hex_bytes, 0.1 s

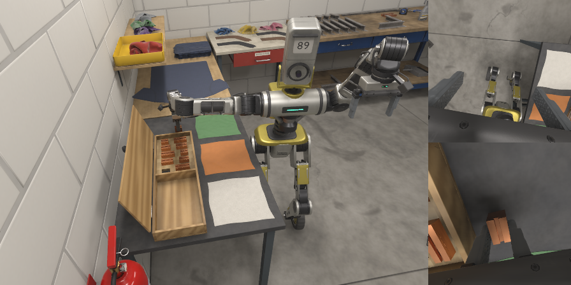R -257 920 1320, 0 100 0, -15 0 99, 28. L 480 505 760, 0 100 0, -100 0 -1, 110. Base. Camera 1793, -3 62 78, 100 5 0

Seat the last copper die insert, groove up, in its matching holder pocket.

80C7D4731800800800FEF800800800800800800000800800800
